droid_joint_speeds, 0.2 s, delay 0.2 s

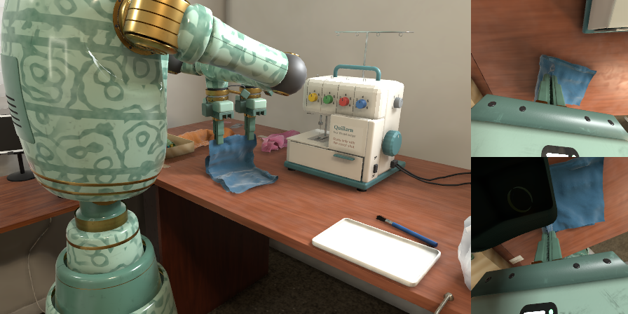R joints 78 9 -92 104 104 -111 137, 370 24 111, 2 -1 -100, -11 -99 1, 2. L joints 78 12 -84 84 106 -109 -79, 477 11 110, -1 0 -100, -10 -99 0, 2. Torso joints 317. Base. Camera -243 -908 416, 56 77 -31, 81 -59 0

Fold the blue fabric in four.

[-0.04, 0.16, -0.04, 0.20, -0.13, 0.03, 0.04, 0.96, -0.03, -0.15, -0.03, -0.11, -0.09, 0.03, 0.03, 0.96, 0.000, 0.000, 0.000, 0.00]
